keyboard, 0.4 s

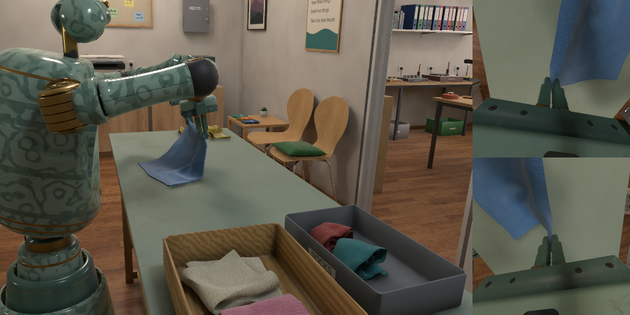R -99 309 1332, 17 98 8, 94 -18 29, 5. L -170 311 1574, 18 98 7, -94 20 -29, 5. Base. Camera 469, 1 28 96, 100 -2 0

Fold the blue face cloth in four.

R> a4 r55 s1 i2 l5 L> a6 r56 s2 i1 q1 l5
